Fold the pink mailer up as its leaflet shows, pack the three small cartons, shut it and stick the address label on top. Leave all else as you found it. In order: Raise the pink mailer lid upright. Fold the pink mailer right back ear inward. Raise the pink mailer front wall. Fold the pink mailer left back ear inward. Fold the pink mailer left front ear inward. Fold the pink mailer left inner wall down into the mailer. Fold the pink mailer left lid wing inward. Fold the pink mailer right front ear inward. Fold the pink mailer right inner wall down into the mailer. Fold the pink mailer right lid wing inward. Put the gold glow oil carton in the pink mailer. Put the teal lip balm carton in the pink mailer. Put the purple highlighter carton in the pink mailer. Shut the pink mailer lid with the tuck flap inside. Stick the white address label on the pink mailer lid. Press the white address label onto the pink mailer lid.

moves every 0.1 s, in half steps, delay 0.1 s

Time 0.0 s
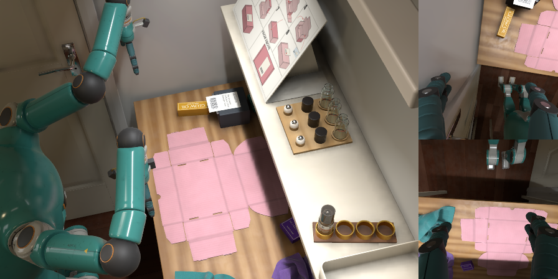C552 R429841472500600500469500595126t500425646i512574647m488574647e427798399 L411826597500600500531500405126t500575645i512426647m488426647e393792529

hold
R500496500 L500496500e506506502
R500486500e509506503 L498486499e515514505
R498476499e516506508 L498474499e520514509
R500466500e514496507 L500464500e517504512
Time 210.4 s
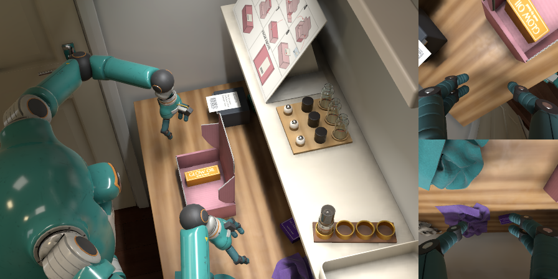C552 R497861436549587511478500598072t500455645i512544647m488544647e463829358 L447867554509600505458508410069t500544646i512458647m488458646e374818579

L517504550489398483500t500502500
L520504547488406485500e487512500
L516502529493440491500
hold
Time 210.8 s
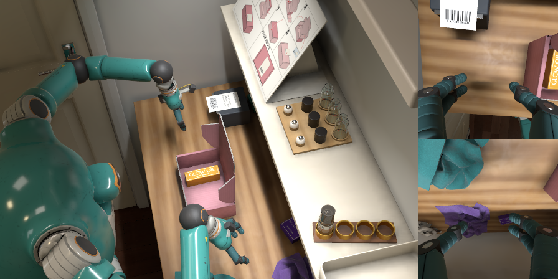C552 R497861436549587511478500598072t500455645i512544647m488544647e463829358 L450868564516599504527500404074t500546646i512455647m488455646e369821579

L500500500501498498500
hold
L500500500500500500500
hold
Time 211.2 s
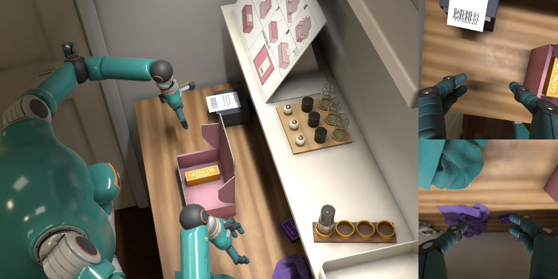C552 R497861436549587511478500598072t500455645i512544647m488544647e463829358 L451868564517598505531499405074t500546646i512455647m488455646e369821579

L501500498e502524488
Le504548476
Le508558471
Le511558468
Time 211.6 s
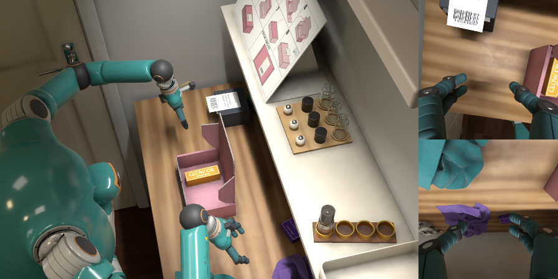C552 R497860436549587511478500598072t500455645i512544647m488544647e463829358 L451868564517598505531499405074t500546646i512455647m488455646e369826576

Le512558464
Le516552461
Le512536470
hold
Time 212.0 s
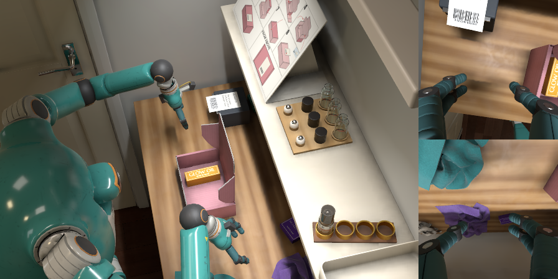C552 R497861436549587511478500598072t500455645i512544647m488544647e463829358 L451868564517598504531499405074t500546646i512455647m488455646e372838569

hold
hold
B503500500
B513501499
B528503497
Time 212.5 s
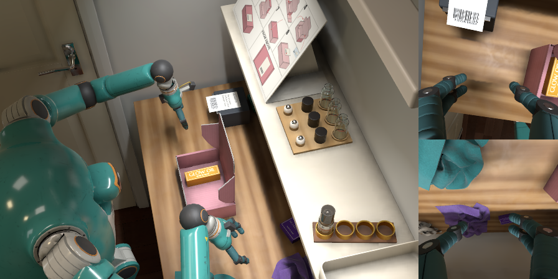C552 R497861436549587511478500598072t500455645i512544647m488544647e463829358 L451868564517598505531499405074t500546646i512455647m488455646e373840567

B543505495
B552505494
B554505494
B549505494
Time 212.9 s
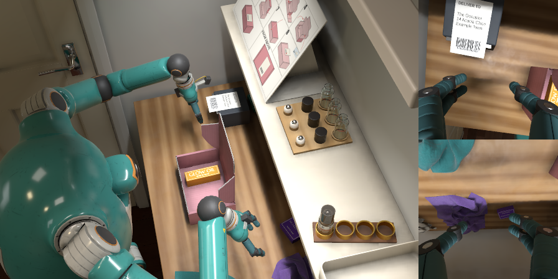C552 R511861443549587510480500598072t500455645i512544647m488544647e476829365 L467868572517598505530499404074t500546646i512455647m488455646e388840575

B538504496
B523502498
hold
hold
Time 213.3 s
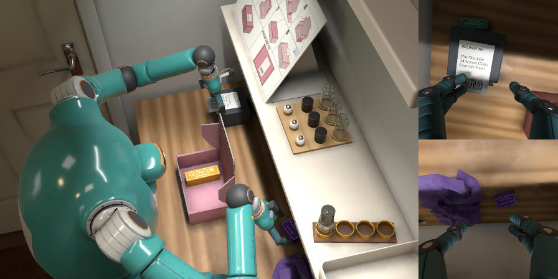C552 R527861450549587509481500598072t500455645i512544647m488544647e490829372 L484868579516599504528499404074t500546646i512455647m488455646e405840584

hold
hold
hold
hold
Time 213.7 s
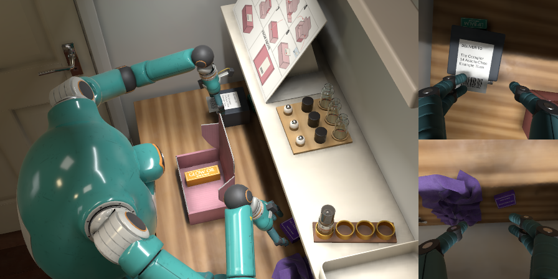C552 R525860449549587510481500598072t500455645i512544647m488544647e490829372 L483868578517598504528499404074t500546646i512455647m488455646e405840583

hold
hold
hold
R512516515497494508500t500498500i500502500m500503500 L521502518501500490500t500503500i500498500m500498500e494484513
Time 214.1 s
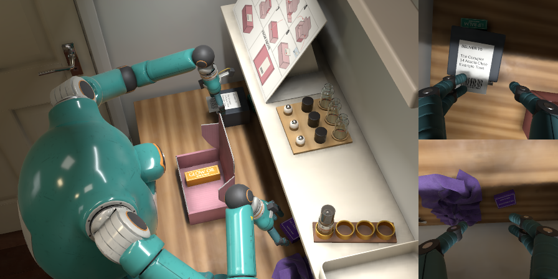C552 R526861449549587509481500598072t500455645i512544647m488544647e490829372 L483868578517598504528499404074t500546646i512455647m488455646e405840583

R520532528495486513500t500496500i500504500m500504500 L543504536505500480500t500504500i500496500m500496500e492480518
R524544534494482517500t500496500i500505500m500504500 L550506545504500476500t500505500i500495500m500495500e494488511
R527550533494482517500t500497500m500503500 L549510542503502478500
R526550534494484517500t500496500i500504500m500504500 L550506540505502479500t500504500i500496500m500496500
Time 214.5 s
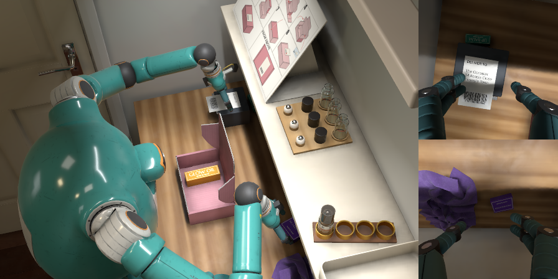C552 R529867454541591510473501596078t500452645i512547647m488547647e492830376 L490869585527596506528498404081t500550646i512451647m488451646e404837586

R524550534494484517500 L552510539505500480500
R524540534494484517500t500495500i500505500m500505500 L552512539504500482500t500505500i500495500m500495500
R525528532494484517500t500497500i500503500m500503500 L553514537503500484500t500502500i500497500m500497500
R524522534494482517500t500495500i500505500m500505500 L553516537503500484500t500505500i500495500m500495500
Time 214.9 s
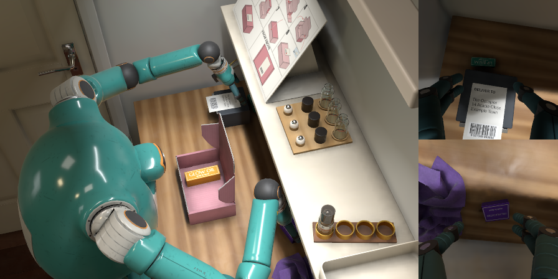C552 R534877462528596510461501592086t500448645i512551647m488551647e495832385 L502871593541591509527497404089t500554646i512447647m488447647e406838585

R523518531495484515500 L550516534503500486500i500496500m500496500
R514510520497490509500 L531510521
hold
R500500500
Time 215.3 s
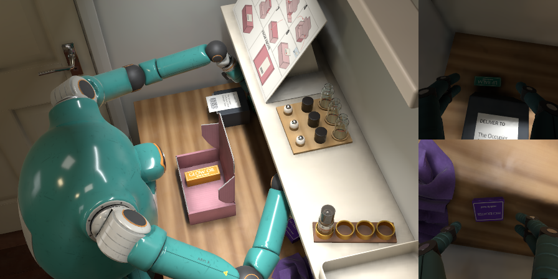C552 R538881468516598509451500587095t500443645i512556647m488555647e499831394 L512873600548587510527496404098t500558646i512443647m488443647e411838583

hold
hold
hold
R500516500499500502500t500502500i500498500m500499500 L515524505498500518500i500501500m500501500
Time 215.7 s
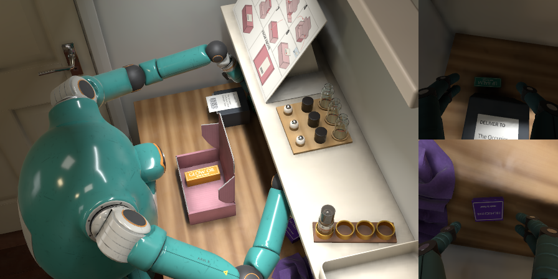C552 R538881468516598509451500587096t500443645i512556647m488556647e499831394 L512873600548587510527496404099t500559646i512442647m488442647e411838582

R498530499499500504500t500504500i500497500m500496500 L528546505493502538500t500498500i500499500m500501500
R500536500499500504500t500506500i500499500m500498500 L527552503491502544500i500502500m500502500
R502532501499500504500t500507500i500498500m500498500 L513548500493502540500t500497500i500503500m500503500
R498528499t500499500i500501500 L500544500495500534500i500502500
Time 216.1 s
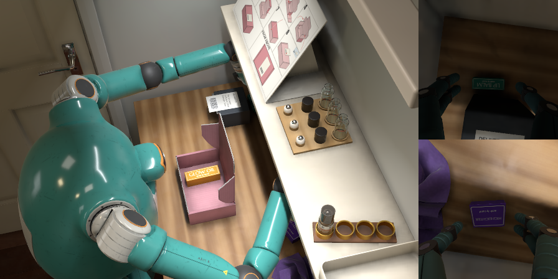C552 R538887468514599508451500587089t500447645i512554647m488553647e498832395 L516883601526596505526498404097t500557646i512443647m488444647e426831578

R498526499t500500501i500497500m500497500 L496542501495500526500i500503500m500503500
R500524500t500499500 L494538500499500515500t500500501i500501500m500501500
R500520500t500503500i500496500m500495500 L496534501500500506500t500497500i500504500m500504500
R499512502t500503500i500496500m500495500 L497520501i500505500m500505500
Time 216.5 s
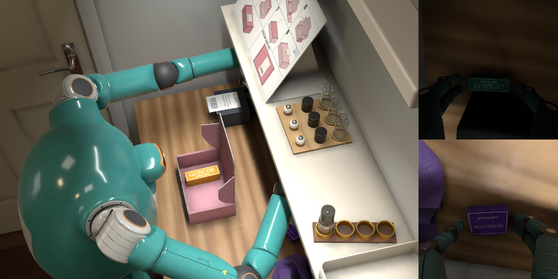C552 R538892468513599508451500587086t500448646i512552647m488551647e497834396 L515891600510599503526500403093t500556646i512445647m488446647e440823570

Rt500503500i500496500m500495500 Lt500496499i500505500m500505500
Ri500496500m500495500 Lt500497500i500505500m500505500
Rt500502500i500496500m500495500 Li500505500m500505500
Rt500503500i500496500m500495500 Lt500498500i500505500m500505500
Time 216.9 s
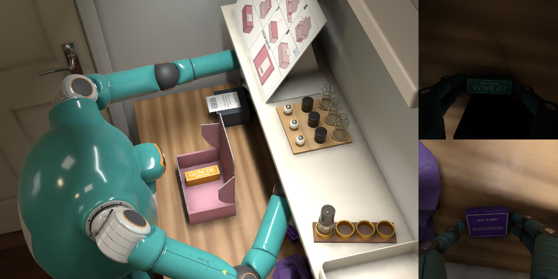C552 R538893468513599508451500587078t500451646i512547647m488545647e496835396 L515893600510599502526500403082t500551646i512451647m488452646e441823569

Rt500503500i500495500m500495500 Lt500497500i500505500m500505500
Rt500503500i500495500m500495500 Lt500496500i500505500m500505500
Rt500503500i500495500m500495500 Lt500496500i500505500m500505500
Rt500503500i500495500m500495500 Lt500496500i500505500m500505500
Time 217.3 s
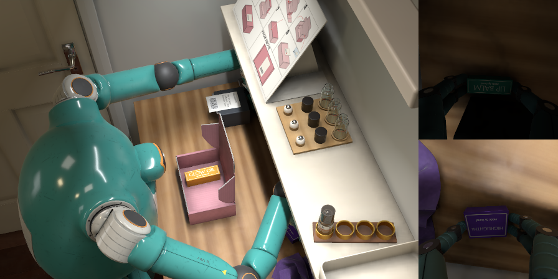C552 R538893468513599508451500587069t500454646i512542647m488540647e496835396 L515893600510599503526500403074t500548646i512457647m488458646e441823569

Rt500499500i500495500m500501500 Lt500501500i500501500m500501500
Rt500499500i500495500m500501500 Lt500497500i500502500m500502500
Rt500502500i500499500m500498500 Lt500494500i500504500m500504500
Rt500507500i500498500m500495500
Rt500508499i500497499 Lt500493500i500505500m500505500
hold
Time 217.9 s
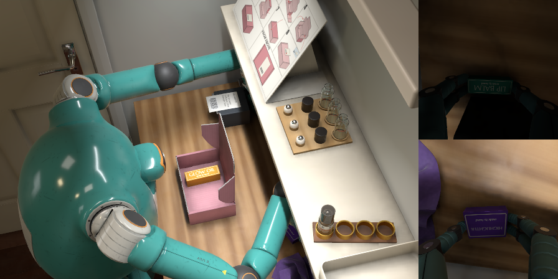C552 R538893468513599508451500587066t500455646i512539647m488539647e496835396 L515893600510599503526500403071t500547646i512459647m488459647e441823569

Ri500496499m500495499
Rt500506500
Ri500495500
hold
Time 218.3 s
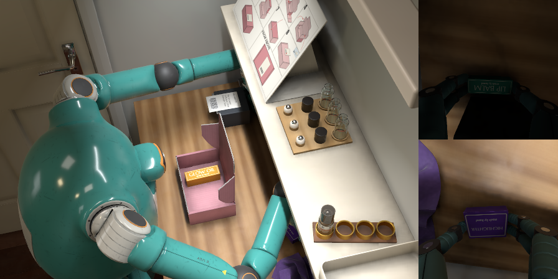C552 R538893468513599508451500587066t500456645i512539646m488538647e496835396 L515893600510599503526500403071t500547646i512459647m488459647e441823569

hold
R498498499
hold
hold
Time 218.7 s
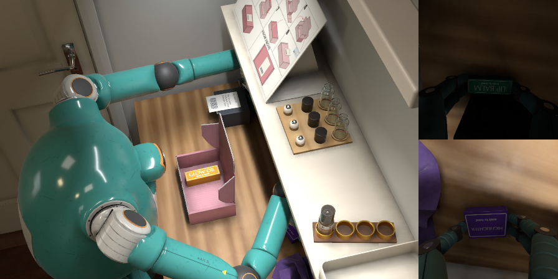C552 R538893468513599508451500587066t500456645i512539647m488538647e496835396 L515893600510599503526500403071t500547646i512459647m488459647e441823569

hold
R500476500 L504474501501500490500
R500452500 L506448502505500480500
R498446499500500494500 L499436502506500470500
R495458496501500490500 L496440499506500464500
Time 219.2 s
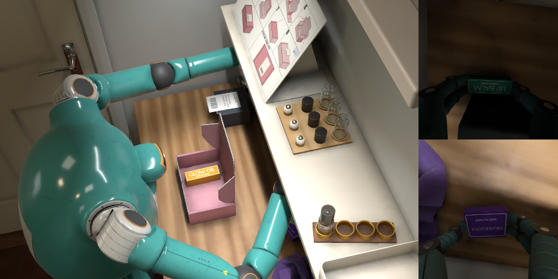C552 R538888468514599508451500587066t500456645i512539647m488538647e498833395 L516887601517598504526500403071t500547646i512459647m488459647e435827574

R489460483503500484500 L489440496507500460500e407538544
R478458467504500476500 L482442492507500460500
R465460448505500472500 L458452486506500464500
R455460434506500470500 L426464476505502468500
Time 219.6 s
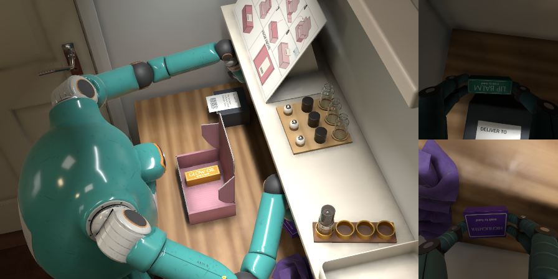C552 R535879464525596510452504587066t500456645i512539647m488538647e497831388 L514874600543590510526498404071t500547646i512459647m488459647e416835582

R460470444503500478500 L426478476503502478500
R478486473501500490500 L460490486501502490500
R498498495
hold
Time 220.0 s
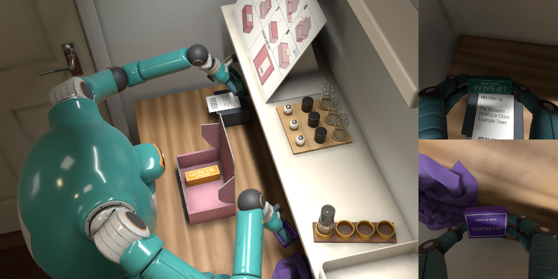C552 R528872454541590513453509588066t500456645i512539647m488538647e491829373 L501869597557581513525497403071t500547646i512459647m488459647e396841585

hold
hold
hold
L501500498
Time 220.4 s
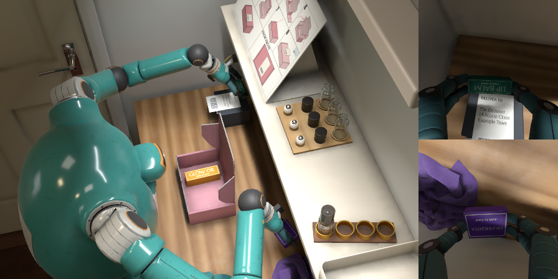C552 R529873454540591513453509588066t500456645i512539647m488538647e491829373 L501869597557581512525497403071t500547646i512459647m488459647e396841585

hold
L499500497
L498500499
hold
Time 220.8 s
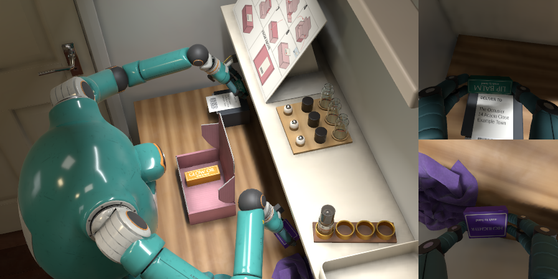C552 R529873454540591513453509588066t500456645i512539647m488538647e491829373 L501869596557581512525497403071t500547646i512459647m488459647e396841585

B499500500
B492497499
B480492498
B466487497
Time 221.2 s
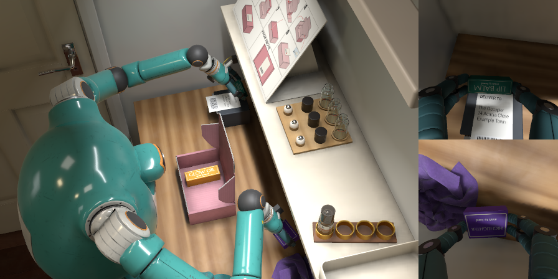C552 R528873453540591512453509588066t500456645i512539647m488538647e490829372 L500870595557581512525496403071t500547646i512459647m488459647e395841584

B454483497
B446480496
B444480495
B447480495
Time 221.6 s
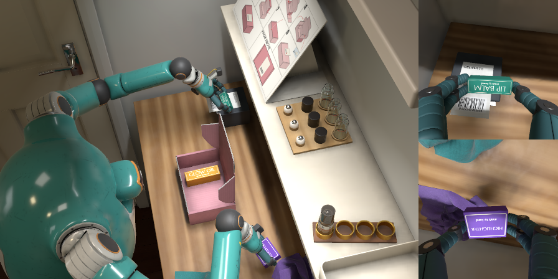C552 R511873436540591512454509588066t500456645i512539647m488538647e475829359 L485869579557581511524497403071t500547646i512459647m488459647e382841571

B454483496
B464487497
B477492498
hold
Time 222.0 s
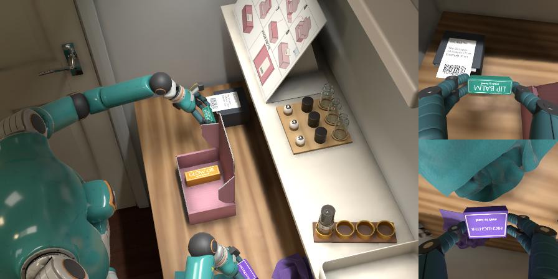C552 R496872421541591512455508589066t500456645i512539647m488538647e458829343 L472868564558581511523497403071t500547646i512459647m488459647e367841557

hold
hold
hold
hold
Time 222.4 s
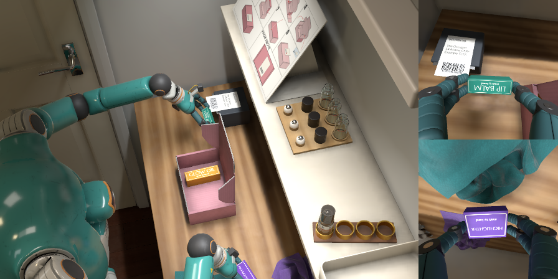C552 R496873421540591512455509589066t500456645i512539647m488538647e456829341 L472869565557581510523497403071t500547646i512459647m488459647e366841555

hold
hold
R493500508500506500500
R455496539505530504500
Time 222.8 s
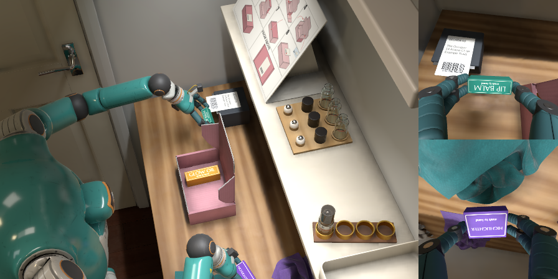C552 R496873421541591511455509589066t500456645i512539647m488538647e456829341 L472869564557581511523497403071t500547646i512459647m488459647e366841555

R416492577508558507500e525546606
R407490597509572510500e540524636
R421490602509574510500e543494644
R438494601509576510500e535484645
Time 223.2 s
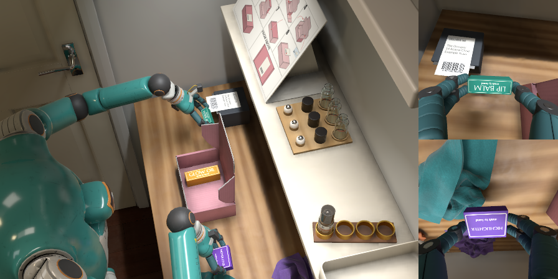C552 R479871437538593500495502600066t500456645i512538647m488538646e461835360 L472869564557581511523497403071t500547646i512459647m488459647e366841555

R449498599509576510500e520478638
R458498602509574510500e511472629
R467496603512574508500e499470618
R471500602511574510500e494468610
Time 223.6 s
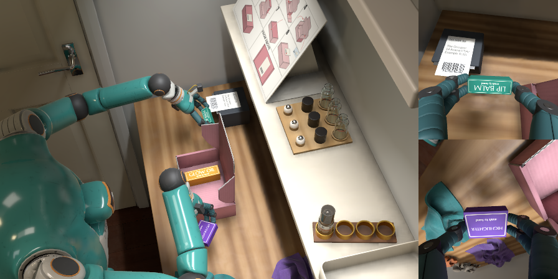C552 R468870458527595487548498588066t500456645i512538647m488538646e466830390 L472869564557581511523497403071t500547646i512459647m488459647e366841555

R480498601511574510500e491456600
R500500606510570508500e488442597
R517504610510566508500e481432597 L500498500
R531516593510560508500e478444583
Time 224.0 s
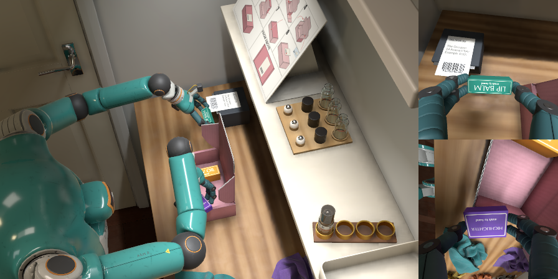C552 R465871480512598482586498551066t500456645i512538647m488538646e464821413 L472869564557581511523497403071t500547646i512459647m488459647e366841555

R543528566509550505500e473470560
R541552535508532503500
R525572513
R513584500502502501500
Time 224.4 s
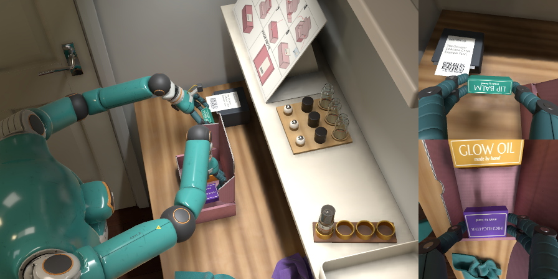C552 R472879493503599484597500522066t500456645i512538647m488538646e457814428 L472869564557581511523497403071t500547646i512459647m488459647e366841555

R506576500t500505500m500496500
R502552501501500498500t500502500i500498500m500498500
R500522500t500499500i500501500m500501500
Rt500498500i500502500m500502500
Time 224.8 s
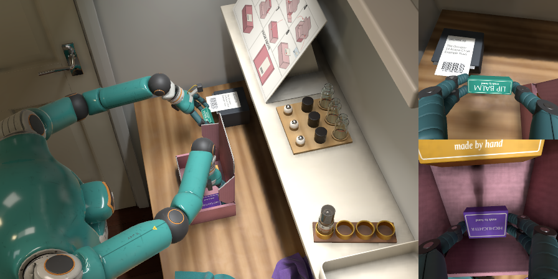C552 R473892493503599484598500522066t500455645i512539647m488539647e452820431 L472869564557581511523497403071t500547646i512459647m488459647e366841555

Rt500497500i500503500m500503500
Rt500496500i500504500m500504500
Ri500506500m500506500
Rt500501500
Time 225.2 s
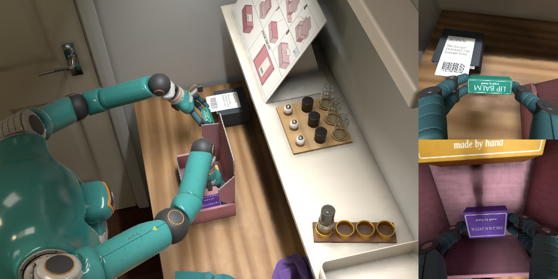C552 R473892493504599485598500522074t500451645i512542647m488542647e452820431 L472869564557581511523497403071t500547646i512459647m488459647e366841555

Rt500501500
Rm500502500
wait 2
R500454500
R496410499500498500500t500501500i500499500m500499500
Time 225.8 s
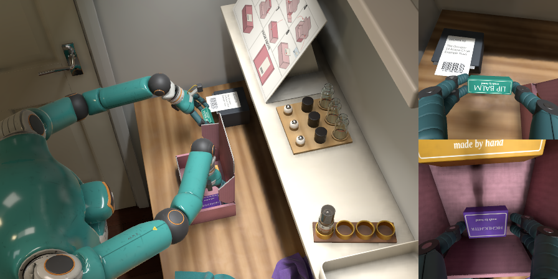C552 R473892493504599485598500522077t500452645i512546647m488546647e452820431 L472869564557581511523497403071t500547646i512459647m488459647e366841555

R481400493499488497500i500500499
R460424486496474494500t500504500i500497500m500497500e529470476 L492500493501504503500
R448448472491452490500i500498500 L451502464507530509500
R445468458488434485500i500496500m500497500e531478464 L412502431513558517500
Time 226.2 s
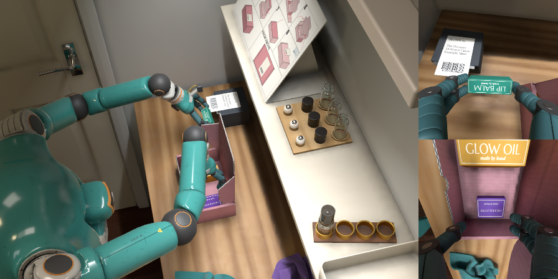C552 R469874492508599485595498531075t500453645i512545646m488545647e459814426 L471869564557581510522497402071t500547646i512459647m488459647e366841556

R449480444489424483500i500499500m500499500e538460458 L404504412516572522500
R459484435488422485500t500505500i500496500m500496500e537450454 L422504407515576524500
R478484435486424485500i500495500m500495500e531456452 L454504408515576524500
R494482439486424485500t500505500i500495500m500495500e530462449 L484504406515576524500
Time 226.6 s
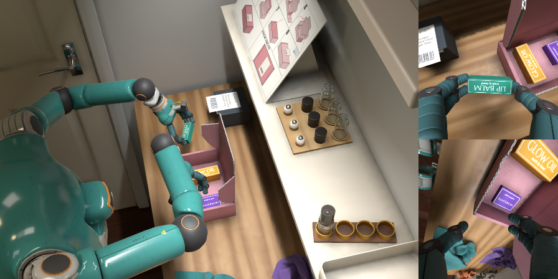C552 R459868480528595487565491575069t500457645i512542647m488543647e466806417 L453870547546588495475508404071t500547646i512459647m488459647e355837561

R506478439486422485500t500505500i500495500m500495500 L518504394515576524500
R513476437486422485500t500502500i500498500m500498500 L543504382515576524500
R521476433486424485500t500506499i500496499m500496499 L563502380515574524500
R522476436488430485500t500501500i500499500m500499500 L569506386516572522500
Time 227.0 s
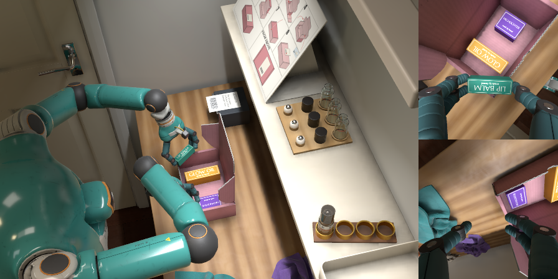C552 R460864467544590499513495599058t500462645i512537647m488537647e473798404 L455871524524596486426509433071t500547646i512459647m488459647e373833559

R514486460493456491500t500504500i500497500m500497500 L561514422514562520500
R505496487t500501500m500497500 L550528460510548514500
Rt500503500m500498500 L533554490506526508500
Rt500500501m500498500 L518578502501510503500
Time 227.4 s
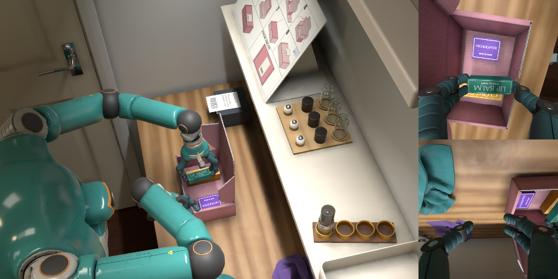C552 R464861458549587511478500598051t500466645i512534646m488535646e476792392 L467874506504599489403501474071t500547646i512459647m488459647e399830547

R500498500500500500500 L508582503
R500498500t500499500 L502570501t500495500i500503500m500504500
L500540500t500498500i500501500m500501500
L498516499t500501500i500499500m500499500
